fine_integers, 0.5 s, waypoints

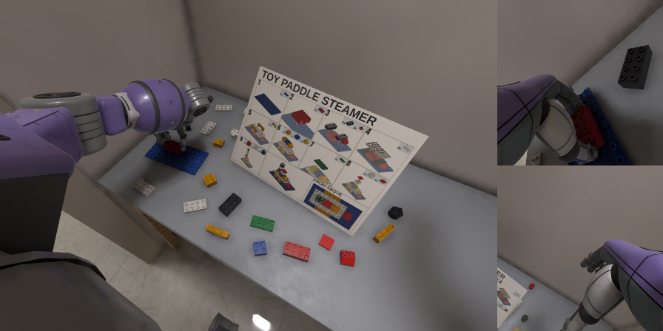R 493 -192 599, 0 0 -100, 100 0 0, 96, tips 15 -12 123, 21 106 124, 4 106 125, -13 107 122. L 430 499 31, -22 -3 -98, 11 -99 1, 57, tips 16 -10 124, 24 -82 125, 7 -83 125, -10 -43 56. Base. Head 30 55. Camera 126 35 613, 50 29 -82, 50 -87 0
49340,-19236,59930,22195,22231,51,9600,1495,-1203,12307,2111,10564,12424,395,10633,12532,-1254,10668,12163,42964,49871,3052,31002,1747,-3436,5729,1557,-1021,12445,2401,-8247,12534,662,-8253,12502,-989,-4337,5595,0,0,0,5244,9592

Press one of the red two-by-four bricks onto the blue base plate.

49397,-19169,59913,22196,22229,40,9600,1492,-1200,12307,2112,10562,12425,393,10631,12533,-1256,10666,12164,42619,49860,1493,30983,1723,-3460,4265,1849,-4814,11544,2241,-6233,12241,596,-6417,12089,-988,-4344,5597,0,4,0,5241,9591
